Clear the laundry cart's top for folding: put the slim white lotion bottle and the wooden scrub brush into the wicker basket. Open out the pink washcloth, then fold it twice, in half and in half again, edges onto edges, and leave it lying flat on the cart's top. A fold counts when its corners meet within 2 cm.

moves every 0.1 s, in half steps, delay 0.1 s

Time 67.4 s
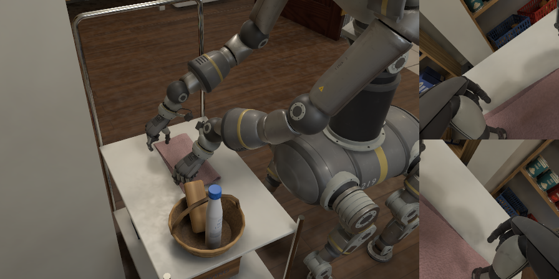C540 R461722508503600508415507447031t512510604i513569605m505536562r491534555l481533548e539641551 L486723469499599513585493552030t513490605i513431605m505464562r491466555l482467549e559635434

Rl501500501 L497498500498500504500
hold
Rl501500501
R501500499 L501498501
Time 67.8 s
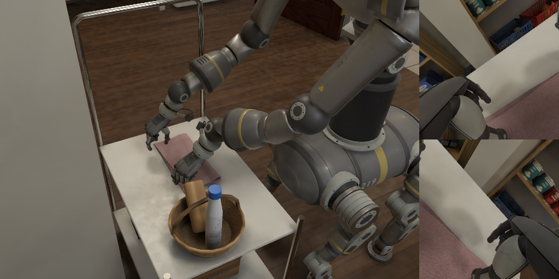C540 R460722508501600506415504447031t512509604i513569605m505537562r491534556l482533549e540641551 L485722469497599512585497552031t513491604i513431605m505464562r491466555l482468550e559635435

R501490499 L504484502
R504480499500502503500l500499501 L508466503
R506468500500500503500 L515446508e512502454
R510464499500496500500t501499500i500502500 L526434511e516504447
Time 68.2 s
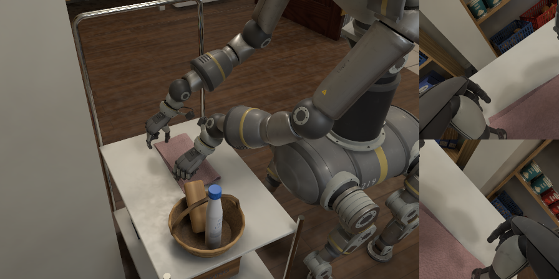C540 R461720508500600506415503448031t512509604i513569605m505537562r491534556l482533550e541641552 L486719469497599512585497552031t513491604i513431605m505464562r491466555l482468550e561635431

R519470494499486499500t501495500i500505500 L550436513e529508449
R533484486499474499500t500492500i500509500 L573444517e542514454
R540494482497464500500t500489500i500510500 L586450519500504500500e546514455
R543502476496460498500t500490500i500509500 L589454514499512499500e544508454
